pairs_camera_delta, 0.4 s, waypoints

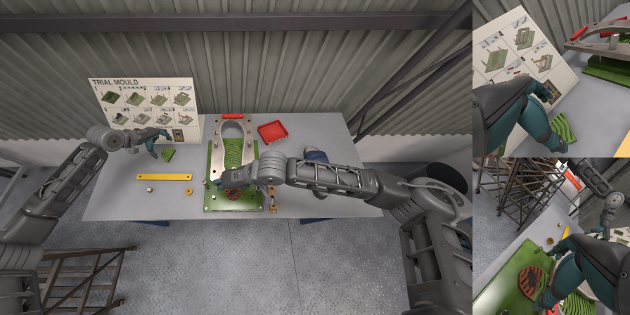R -11 107 588, 0 33 95, -100 1 0, 88, tips 15 -5 125, 24 98 126, 6 99 125, -10 40 66. L -326 -46 697, 13 49 86, -37 83 -42, 86, tips 15 4 124, 23 -98 126, 6 -97 125, -10 -40 66. Base. Head 0 63. Camera 674, 0 -45 -89

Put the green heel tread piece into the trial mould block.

R: position x=-2 y=+28 z=+58 rotation rx=-0.1 ry=-0.6 rz=-0.2 grip=-1 thumb thumb_x=-1 thumb_y=+0 thumb_z=+0 index index_x=+0 index_y=+0 index_z=+0 middle middle_x=+0 middle_y=+0 middle_z=+0 ring ring_x=+0 ring_y=+0 ring_z=+0 | L: position x=+2 y=+31 z=+56 rotation rx=-0.4 ry=-0.9 rz=-1.1 grip=+1 thumb thumb_x=+0 thumb_y=+1 thumb_z=+0 index index_x=+0 index_y=+0 index_z=+0 middle middle_x=+0 middle_y=+0 middle_z=+0 ring ring_x=+0 ring_y=+0 ring_z=+1 | base forward=+0 left=+0 turn_left=+0.0 | head pan=-0.1 tilt=+0.0
